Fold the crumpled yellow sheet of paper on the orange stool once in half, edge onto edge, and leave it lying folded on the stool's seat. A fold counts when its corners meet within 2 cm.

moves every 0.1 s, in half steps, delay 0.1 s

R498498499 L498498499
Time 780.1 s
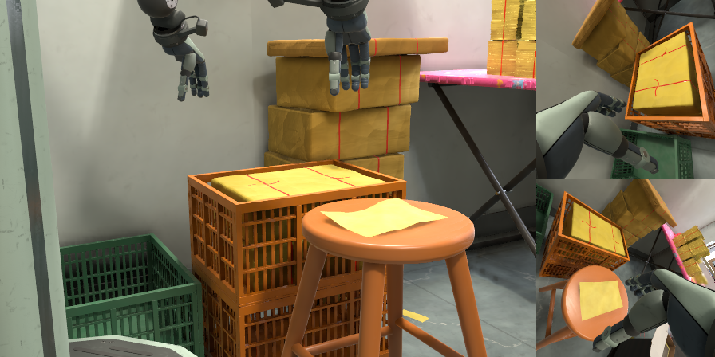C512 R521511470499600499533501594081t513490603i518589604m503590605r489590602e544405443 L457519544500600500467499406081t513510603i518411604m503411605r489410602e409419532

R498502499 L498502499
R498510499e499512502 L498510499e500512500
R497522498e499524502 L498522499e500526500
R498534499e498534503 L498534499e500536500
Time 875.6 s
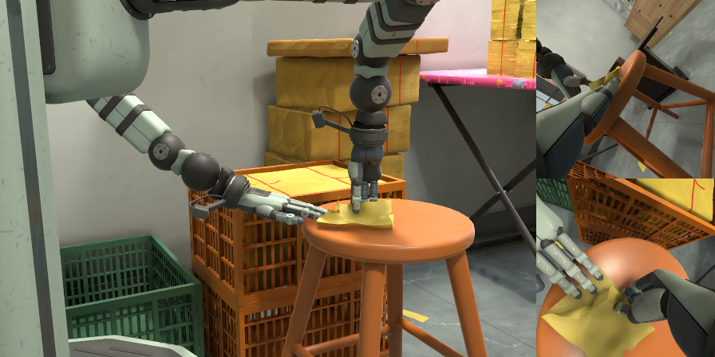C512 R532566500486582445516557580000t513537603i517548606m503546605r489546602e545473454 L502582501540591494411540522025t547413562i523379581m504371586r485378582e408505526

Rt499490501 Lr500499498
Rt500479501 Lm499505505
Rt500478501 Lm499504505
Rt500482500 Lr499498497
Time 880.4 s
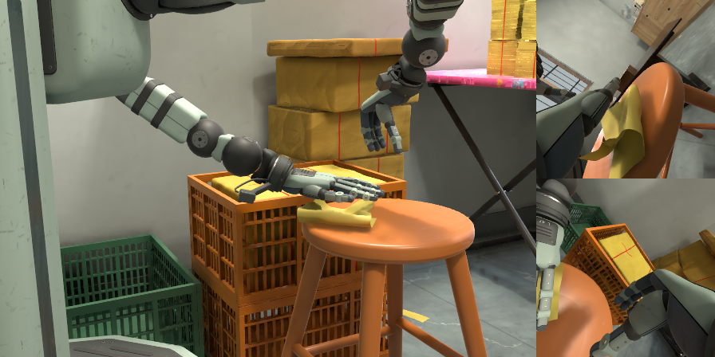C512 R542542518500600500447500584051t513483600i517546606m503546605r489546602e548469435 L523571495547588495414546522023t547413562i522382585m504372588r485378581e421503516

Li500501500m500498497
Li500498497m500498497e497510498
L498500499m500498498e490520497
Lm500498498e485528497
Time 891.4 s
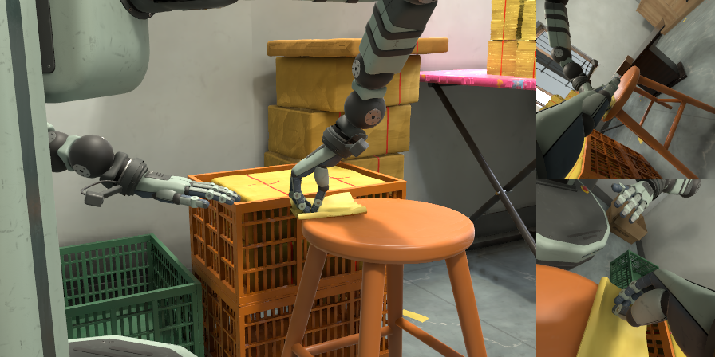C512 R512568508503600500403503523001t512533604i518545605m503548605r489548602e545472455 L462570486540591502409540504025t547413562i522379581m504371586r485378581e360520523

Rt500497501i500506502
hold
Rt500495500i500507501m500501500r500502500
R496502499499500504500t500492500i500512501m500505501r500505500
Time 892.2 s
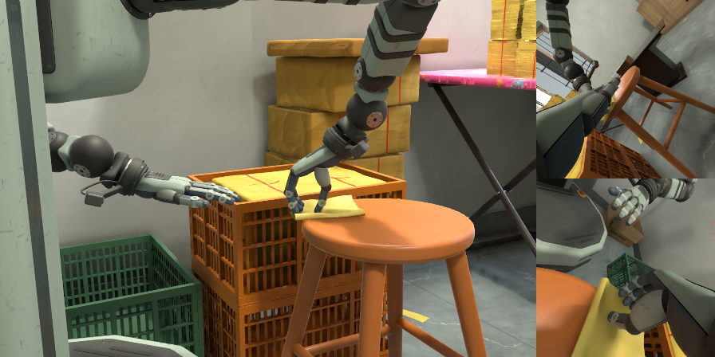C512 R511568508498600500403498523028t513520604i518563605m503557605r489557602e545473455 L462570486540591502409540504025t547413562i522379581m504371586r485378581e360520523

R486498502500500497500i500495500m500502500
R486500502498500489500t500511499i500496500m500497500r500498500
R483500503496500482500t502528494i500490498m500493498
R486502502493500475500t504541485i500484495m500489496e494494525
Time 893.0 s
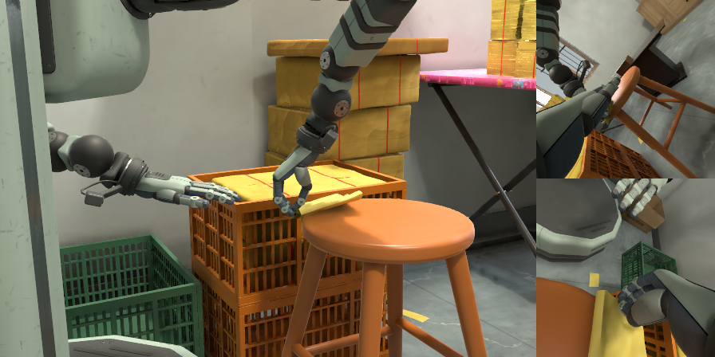C512 R507569509525597494406525522000t515544597i517553603m503551603r489556602e542471463 L462570486540591502409540504025t547413562i522379581m504371586r485378581e360520523

Rt498467507
R502500497500502497500t498483502i500503500m500503500
Rt499497500i500499500
Rt500505500m500498500
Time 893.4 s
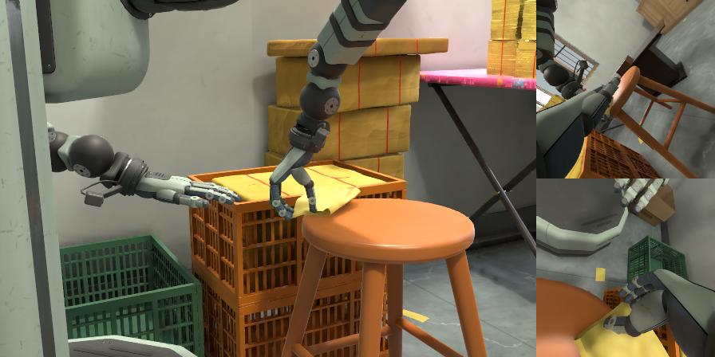C512 R507569509531595492408532522035t512513605i518560606m503560605r489559602e540469466 L462570486540591502409540504025t547413562i522379581m504371586r485378581e360520523

Rt500506500i500499500
hold
hold
hold
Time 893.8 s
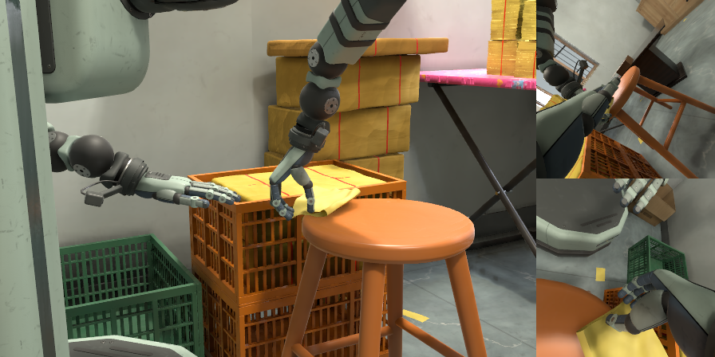C512 R507569509531595492408532522028t512518605i518559606m503559605r489559602e540469466 L462570486540591502409540504025t547413562i522379581m504371586r485378581e360520523

R500500500500500503500t500502499
R500502500502500504500
R501504498502500504500
R501502498501500506500
R502498497503500517500
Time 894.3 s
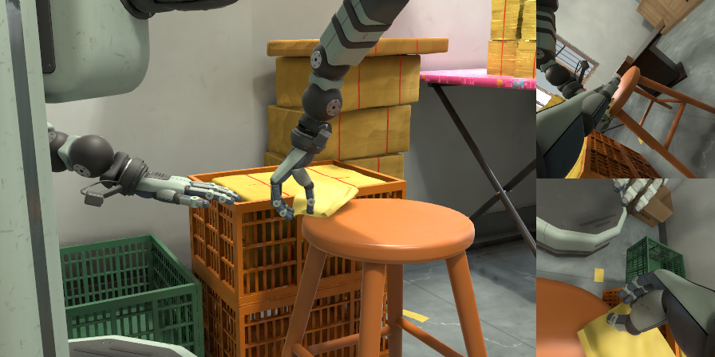C512 R507570509529596493407530523027t512519604i518559606m503559605r489559602e541470465 L462570486540591502409540504025t547413562i522379581m504371586r485378581e360520523

R505496496507500528500t501502500
R511494495508502533500
R512494494508502533500
R512494494508504526500
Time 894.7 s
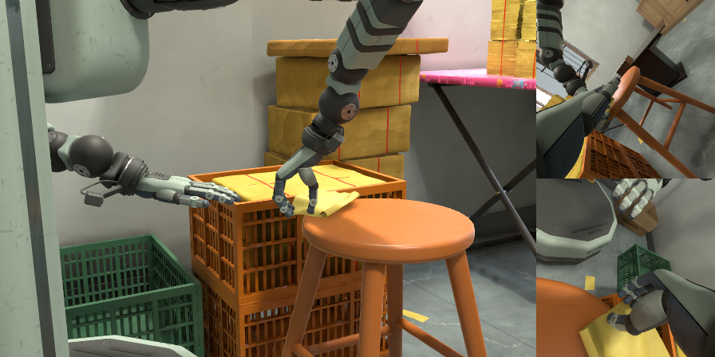C512 R508569509512599497404513524026t512520604i518559606m503559605r489559602e543472459 L462570486540591502409540504025t547413562i522379581m504371586r485378581e360520523

R515496493504506518500
R519498491500510510500
R524500491496514505500t500498501
R527500487494516501500
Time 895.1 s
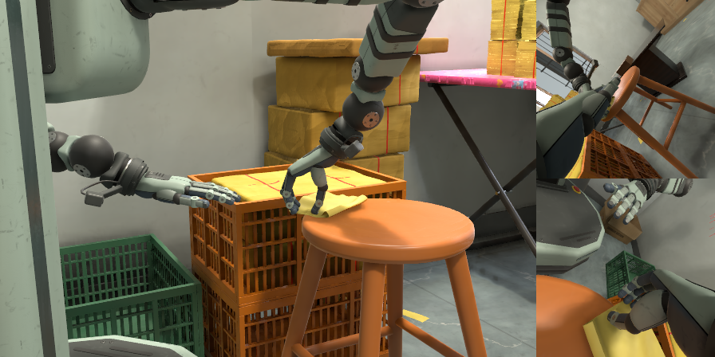C512 R510568508498600500404499528025t513522604i518559606m503559605r489559602e545474453 L462570486540591502409540504025t547413562i522379581m504371586r485378581e360520523

R529500487494516501500
R529500487494516501500t500497500
R525500489494514501500
R516500492494510501500t500497500
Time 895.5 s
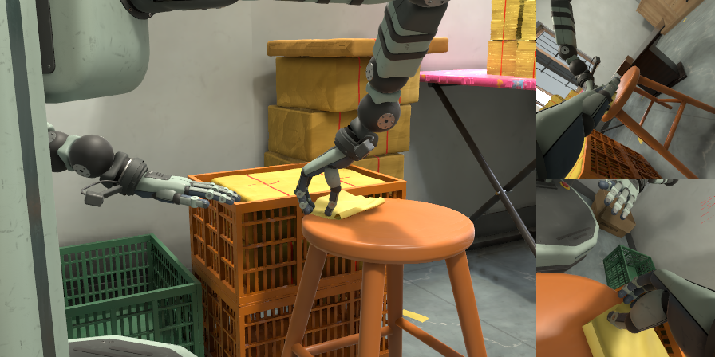C512 R516568505497600496408499539025t513522605i518559606m503559605r489559602e546474449 L462570486540591502409540504025t547413562i522379581m504371586r485378581e360520523

Rt500497500
R500500500
hold
hold
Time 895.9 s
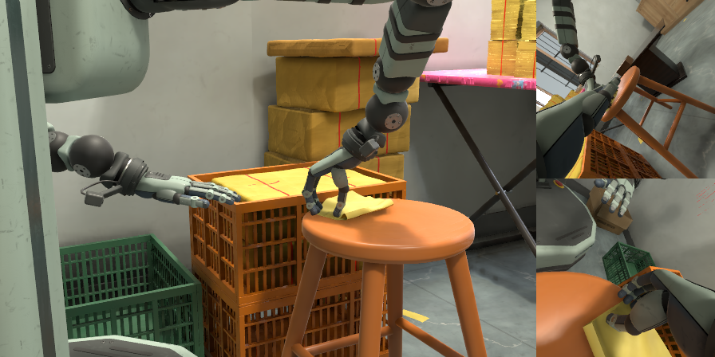C512 R518568504496600494410499543028t513518604i518559606m503559605r489559602e547474448 L462570486540591502409540504025t547413562i522379581m504371586r485378581e360520523

R498492499502500497500t500501500i500497500m500498500r500499500 L504492508500504503500
R498484499504500495500t500506500i500494500m500495500r500495500 L510486517501506506500
R498478499504500495500t500509500m500492500r500492500 L513480522501508506500
R498476499504500495500t500511500i500494500m500495500r500495500e503498482 L512482521500508507500
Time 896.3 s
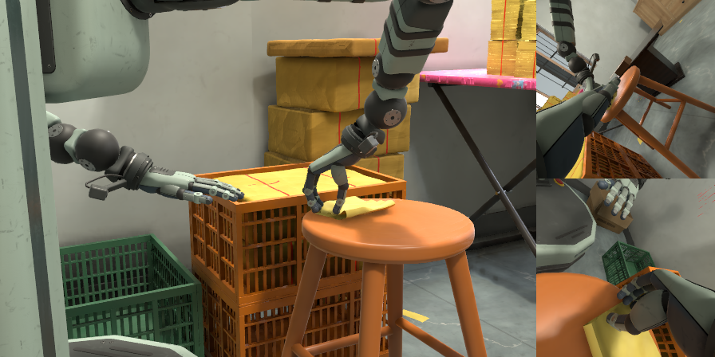C512 R519566504498600495410500543022t513521604i518555606m503555605r489556602e547473447 L463568489538592501408538507025t547413562i522379581m504371586r485378581e361518526

R498464499505498496500t500504500i500494500m500495500r500495500 L510482520500508507500
R503454500505500496500t500504500m500496500r500496500 L511482518501508506500
R506444505504500498500t500507498i500495498m500497499r500494500 L513482519501508506500
R513442512503500500500t502522491i499488495m501494497r500493500 L512484521501506508500
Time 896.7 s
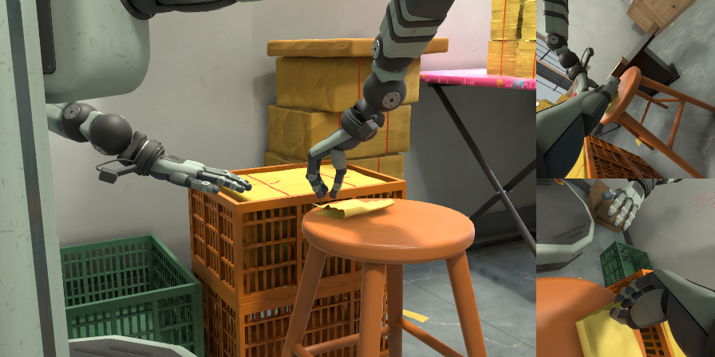C512 R519558504501600499410501543008t513528605i518549606m503549605r489550602e548471442 L466565493534594499407534512025t547413562i522379581m504371586r485378581e365511531

R530446527503502500500t500501500i499500500m500499500r500499500 L512482521501506508500
R546456539500506500500t501504499i500497500m500498500 L512482521501508506500
R556468549500508500500t500495502i500500501m500501501 L512482521501508506500
R559476551500508500500t500496501i500501500 L510484520501508506500e517476510
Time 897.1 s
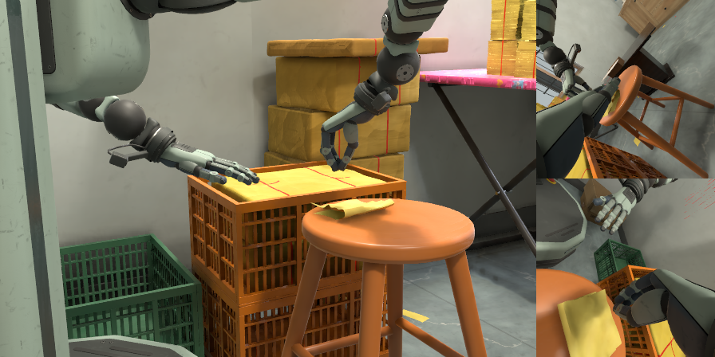C512 R527548511501600500411501546000t513536603i517545605m503546605r489547602e547467442 L468561497528596498406528517025t547413562i522379581m504371586r485378581e370504535

R559486551500508500500t500495502i500503501m500502501 L511482518501508506500e518478509
R558490550501506498500 L511482518501506506500
R536496532501504498500
L500496503502502501500
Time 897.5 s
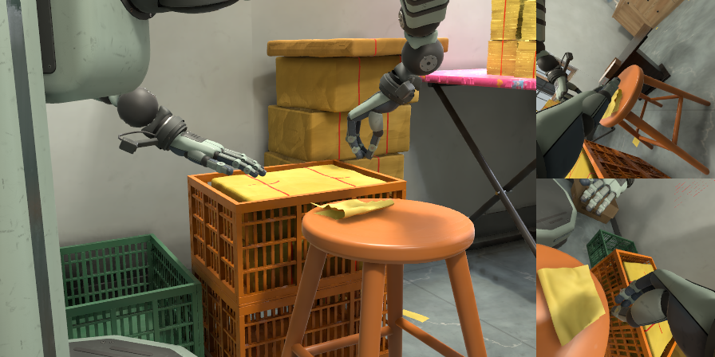C512 R539545522501600500413500550005t513531605i518548606m504548605r489548602e545465452 L471558501524597498406524522025t547413562i522379581m504371586r485378581e374498538

hold
hold
R495498494498486499500t500499500i500501500m500501500r500502500
R491500488498470499500t500496500i500504500m500504500r500505500
